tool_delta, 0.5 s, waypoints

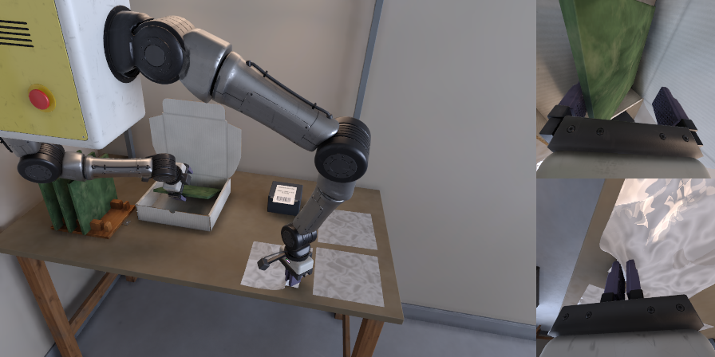R 114 779 705, 0 100 0, -55 0 84, 7. L -270 687 1044, 16 76 63, 14 -65 75, 94. Base. Camera 792, 3 53 85, 100 -5 0

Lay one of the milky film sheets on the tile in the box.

R497522440500500500497 L503458527506504500499 B500500500
